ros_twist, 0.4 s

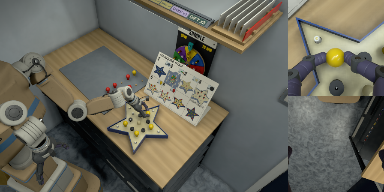R 348 -22 363, 0 0 -100, 0 100 0, 126, tips 0 -74 146, 0 74 147. L 495 528 63, 49 26 -83, 46 -89 0, 20, tips 0 17 144, 0 -19 146. Base. Camera 777 -189 1158, -25 58 -77, 91 41 1

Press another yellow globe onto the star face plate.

right_twist: {linear: {x: -0.001, y: 0.004, z: 0.001}, angular: {x: 0.00, y: 0.00, z: 0.00}}
right_gripper: {position: 0.126}
right_thumb: {thumb_x: 0.000, thumb_y: 0.000, thumb_z: 0.000}
right_index: {index_x: 0.000, index_y: 0.000, index_z: 0.000}
left_twist: {linear: {x: 0.002, y: 0.002, z: 0.017}, angular: {x: -0.01, y: 0.00, z: 0.00}}
left_gripper: {position: 0.005}
left_thumb: {thumb_x: 0.000, thumb_y: 0.000, thumb_z: 0.000}
left_index: {index_x: 0.000, index_y: 0.000, index_z: 0.000}
cmd_vel: {linear: {x: 0.000, y: 0.000}, angular: {z: 0.000}}
